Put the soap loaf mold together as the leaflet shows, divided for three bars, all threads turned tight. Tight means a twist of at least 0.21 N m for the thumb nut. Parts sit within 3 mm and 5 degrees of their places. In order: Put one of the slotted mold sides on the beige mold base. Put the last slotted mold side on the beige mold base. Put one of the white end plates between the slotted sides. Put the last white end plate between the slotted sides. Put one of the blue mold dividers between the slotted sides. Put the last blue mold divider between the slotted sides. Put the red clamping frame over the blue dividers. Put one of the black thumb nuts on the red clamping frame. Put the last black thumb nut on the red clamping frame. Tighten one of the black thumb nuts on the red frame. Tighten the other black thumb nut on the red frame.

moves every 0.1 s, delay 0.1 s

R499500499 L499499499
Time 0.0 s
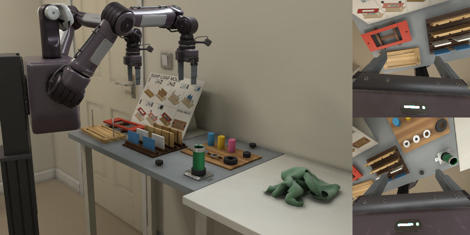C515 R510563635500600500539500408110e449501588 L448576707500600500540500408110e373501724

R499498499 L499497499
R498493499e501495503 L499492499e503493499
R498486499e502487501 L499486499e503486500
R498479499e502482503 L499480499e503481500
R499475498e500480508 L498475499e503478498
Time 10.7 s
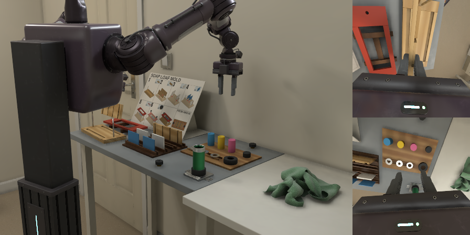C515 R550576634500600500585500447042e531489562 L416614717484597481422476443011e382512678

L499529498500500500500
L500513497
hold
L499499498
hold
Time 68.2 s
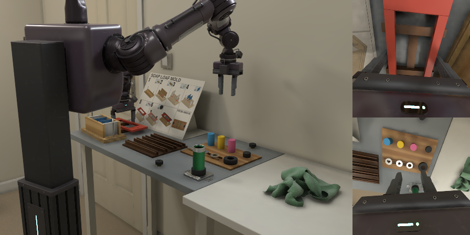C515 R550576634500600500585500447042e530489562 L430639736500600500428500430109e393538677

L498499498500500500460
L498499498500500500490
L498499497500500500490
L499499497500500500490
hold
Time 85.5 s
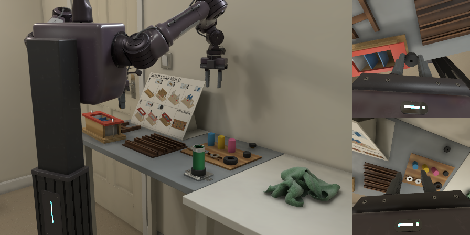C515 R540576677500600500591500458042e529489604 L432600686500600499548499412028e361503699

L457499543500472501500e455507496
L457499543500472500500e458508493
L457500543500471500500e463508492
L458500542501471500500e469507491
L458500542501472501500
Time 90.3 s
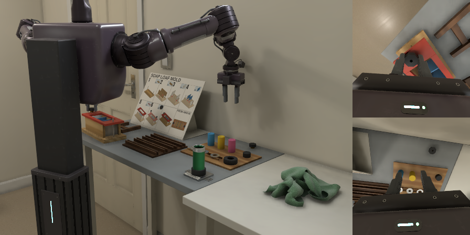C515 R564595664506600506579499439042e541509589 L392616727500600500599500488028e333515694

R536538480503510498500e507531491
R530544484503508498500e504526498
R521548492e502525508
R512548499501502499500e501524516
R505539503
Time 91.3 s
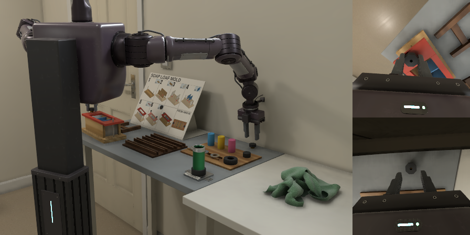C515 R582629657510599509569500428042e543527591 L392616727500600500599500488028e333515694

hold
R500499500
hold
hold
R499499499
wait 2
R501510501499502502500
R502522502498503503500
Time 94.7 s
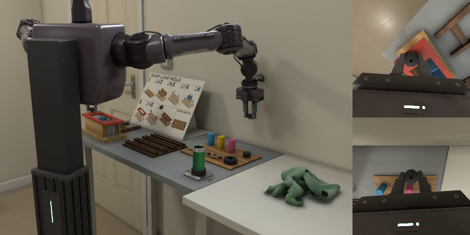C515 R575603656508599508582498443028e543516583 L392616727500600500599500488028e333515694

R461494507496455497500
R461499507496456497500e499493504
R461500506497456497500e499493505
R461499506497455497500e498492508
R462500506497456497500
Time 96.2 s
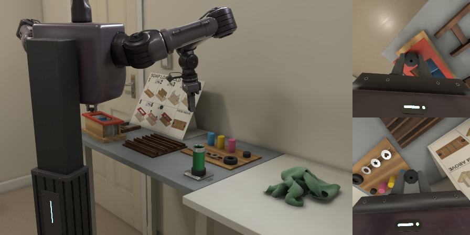C515 R512600668508599507461496592028e536503602 L392616727500600500599500488028e333515694

R462499506497456497500e486490527
R463499506497456497500e484490528
R463499506497456497500e482490528
R462499506497456498500e479491528
R462499506497456498500
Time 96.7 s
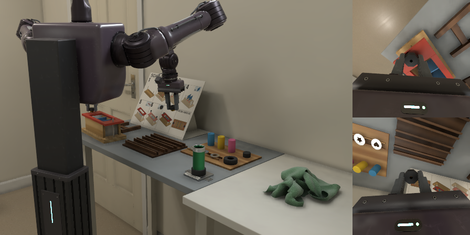C515 R491600671508599507405505531028e527497617 L392616727500600500599500488028e333515694

R463499507497456497500
R463500506497455497500
R462500506497456497500
R463499506497456497500e469490524
R463499506497456497500e467490522
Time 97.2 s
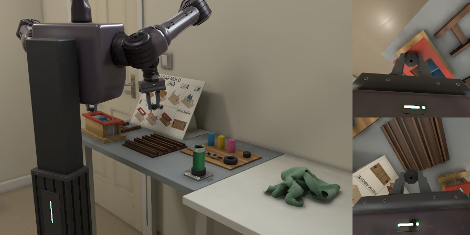C515 R470600675507599507415510448028e512492630 L392616727500600500599500488028e333515694

R463499506497456497500e467493520
R463499506497455497500e467494518
R463499506497455497500e465494516
R463499506497456498500e465494513
R463499506497456498500
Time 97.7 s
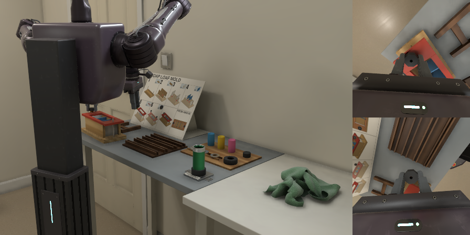C515 R449600679507599507484508402028e493488639 L392616727500600500599500488028e333515694

R463500506497456497500
R463501506497456497500
R465503505498458497500
R473507504498466498500e475508509
R481511502499476499500e485514510
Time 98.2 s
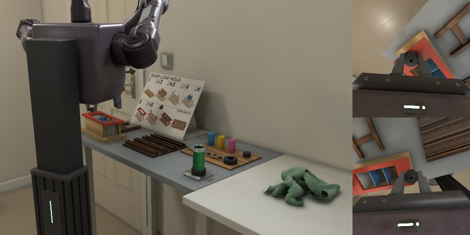C515 R428601682507599508561502421028e474488644 L392616727500600500599500488028e333515694

R491508501500488500500
hold
R501499499500500500500
hold
R501500499
R501508499e503511506
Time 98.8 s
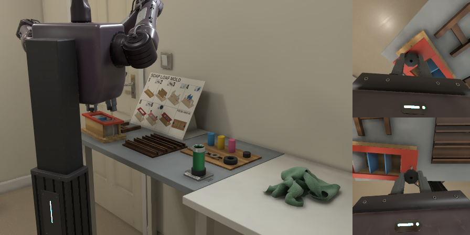C515 R425604683507599508573500432028e472490645 L392616727500600500599500488028e333515694

R502516500e506522511
R502517500e505521510
R501513499500500500500e503516507
R501508498e502512505
R500505498e503510504
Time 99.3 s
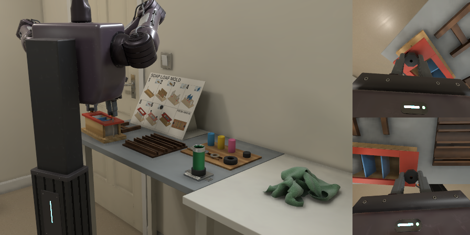C515 R425611683507600507573500432028e475499649 L392616727500600500599500488028e333515694

R501504499
R501504499
hold
hold
R500500499
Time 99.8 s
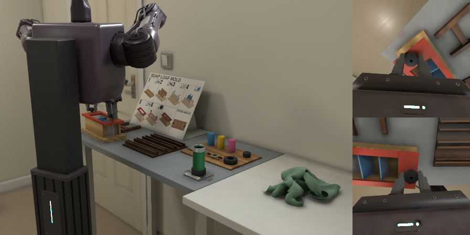C515 R425614683507599507573500432028e475500650 L392616727500600500599500488028e333515694

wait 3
R501499498
R502500498
hold
hold
R502502498
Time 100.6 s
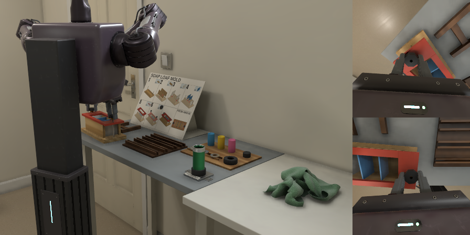C515 R425614683506600507573500432028e475501650 L392616727500600500599500488028e333515694

R502505498
R502506498
R502505498
hold
hold
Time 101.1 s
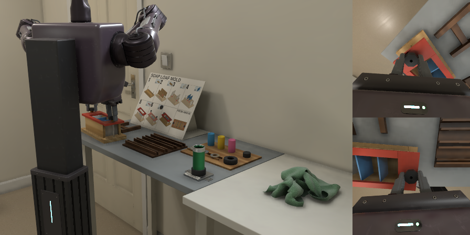C515 R425616683506600508573501432028e475502651 L392616727500600500599500488028e333515694

R502501498499500500511
hold
hold
hold
hold
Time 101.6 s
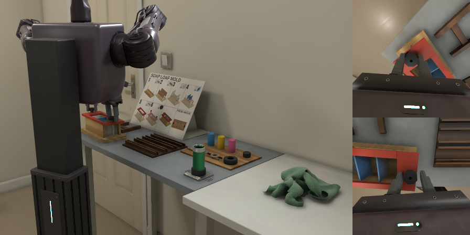C515 R426616683506600507573500432039e475502651 L392616727500600500599500488028e333515694

hold
R500494499
R500484499
R500474499499500501503
R500467499496500503500
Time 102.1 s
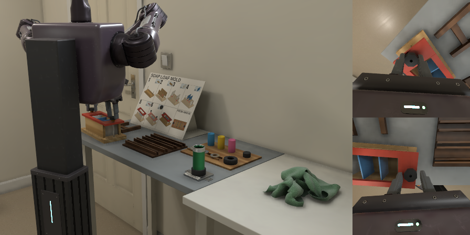C515 R426610683506600506573500432039e477498649 L392616727500600500599500488028e333515694

R501478499495500504500
R501501499496500504500
R500513499497500503500
R500508499
hold
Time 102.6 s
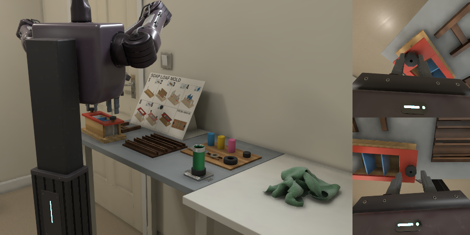C515 R426608683500600500573500432042e480499649 L392616727500600500599500488028e333515694

hold
hold
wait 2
R500508499
R500516500
R500518500
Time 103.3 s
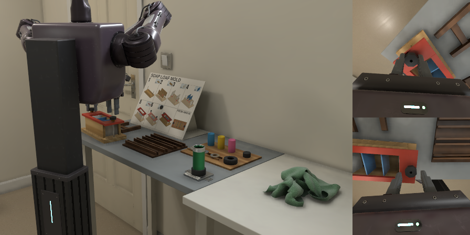C515 R426610683500600500573500432042e479501650 L392616727500600500599500488028e333515694

R500515499
R500508498
hold
hold
R501500499500500500460
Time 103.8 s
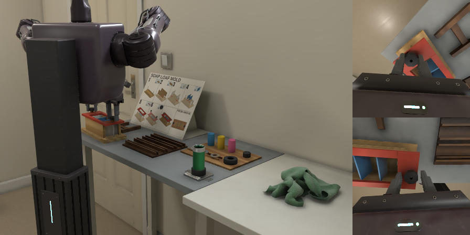C515 R426616683500600500573500432042e479503651 L392616727500600500599500488028e333515694

R501500499500500500460
R500499499500500500460
R500499499
R500499499500500500466
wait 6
R501500499500523500500 L500501499501523500500e501504501
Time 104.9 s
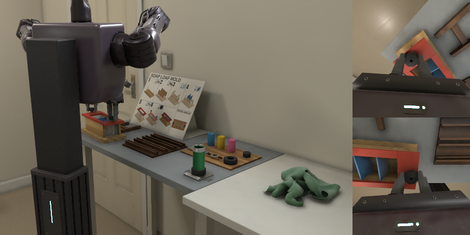C515 R426616683500600500573500432028e479503651 L392616727500600500599500488028e333515694

R501500499500545500500 L500501499501546500500
R500500499500553500500 L500501499501554500500
R500500499500553500500 L500501499501556500500
R500500499500553500500 L500501499501556500500e501502501
R500500499500553500500 L500501499501555499500
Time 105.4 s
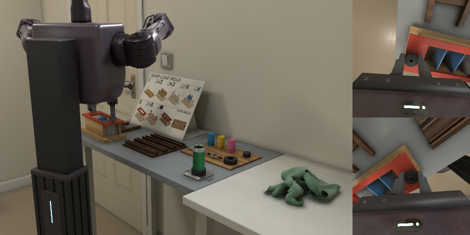C515 R426616683500600499498499400028e484512652 L392616727500600500555500417028e333515694

R500500499500553500500 L500501499500555499500
R500500499500554500500 L500501499501556500500e501502501
R501500499500554500500e501510501 L500501499501556499500
R501500499500553500500e501503500 L500501499500555499500
R501500499500553500500e497498500 L500500499501555500500e501503501
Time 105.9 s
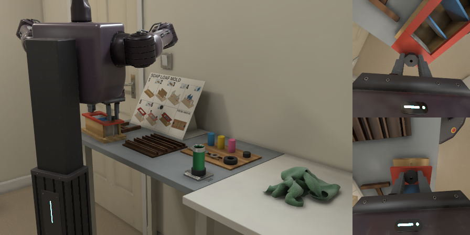C515 R426616683500600500413499450028e487519653 L392616727500600500456500410028e334514694

R501500499500553499500 L500500499501555500500
R501500499500553500500e498502501 L500500499500556500500e499503500
R501500499500553500500e496500501 L500500499501556500500
R501500499499553500500e496500501 L500500499501555499500
R501500499499553500500e497498500 L500500499500555499500e501503501
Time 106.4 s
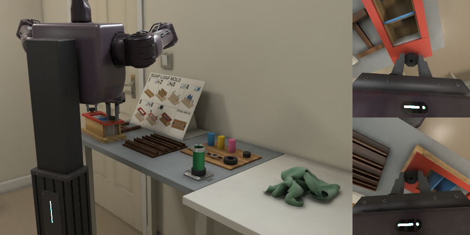C515 R426616683500600500412500547028e487519653 L392616727500600500400500494028e334514694

R501500499500554500500e499501500 L500500499500555499500
R501500499500554500500e500502500 L500500499501554499500
R501500499499553500500e498502501 L500500499501555499500e500502500
R501500499499553500500e496499501 L500500499500555499500
R501500499499553500500 L500500499500555499500e502500501
